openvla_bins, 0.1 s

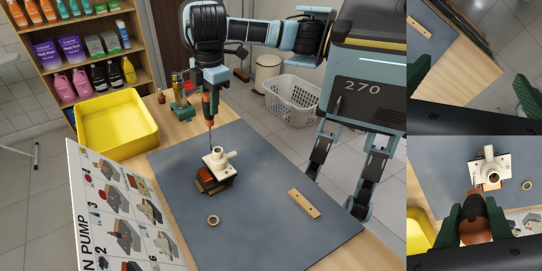R 18 -77 632, 4 77 64, 50 54 -68, 31. L 450 -32 379, 8 75 66, 84 30 -45, 110. Base. Camera 620, -8 -75 -66

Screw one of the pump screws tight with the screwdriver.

127 127 128 124 95 100 51 128 128 128 128 128 128 255 128 128 128
